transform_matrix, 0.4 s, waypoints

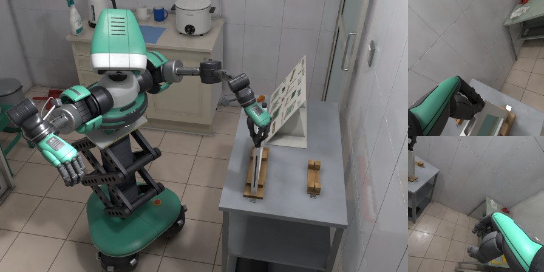R 527 -522 1216, 1 0 -100, 97 25 1, 30, tips 15 25 125, 21 69 125, 4 69 126, -13 70 121, -27 72 109. L 724 117 1063, 2 -1 -100, -100 1 -2, 0, tips 15 -40 124, 24 -49 125, 6 -49 124, -10 -40 65, -21 -39 58. Base. Camera 1409 -935 2049, -53 59 -61, 75 66 -1
right matrix: -0.247 0.969 0.007 0.527 0.969 0.247 -0.001 -0.522 -0.003 0.006 -1.000 1.216; gripper: 0.030; thumb: 0.015 0.025 0.125; index: 0.021 0.069 0.125; middle: 0.004 0.069 0.126; ring: -0.013 0.070 0.121; little: -0.027 0.072 0.109
left matrix: -0.008 -1.000 0.016 0.724 -1.000 0.008 -0.011 0.117 0.011 -0.016 -1.000 1.063; gripper: 0.000; thumb: 0.015 -0.040 0.124; index: 0.024 -0.049 0.125; middle: 0.006 -0.049 0.124; ring: -0.010 -0.040 0.065; little: -0.021 -0.039 0.058
base: 0.000 0.000 0.000

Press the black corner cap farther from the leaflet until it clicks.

right matrix: -0.247 0.969 0.005 0.529 0.969 0.247 -0.002 -0.521 -0.003 0.004 -1.000 1.215; index: 0.022 0.068 0.126; ring: -0.013 0.068 0.122
left matrix: -0.007 -1.000 -0.002 0.724 -1.000 0.007 -0.006 0.118 0.006 0.002 -1.000 1.040; thumb: 0.015 -0.044 0.123; index: 0.023 -0.047 0.125; ring: -0.010 -0.041 0.062; little: -0.021 -0.040 0.055
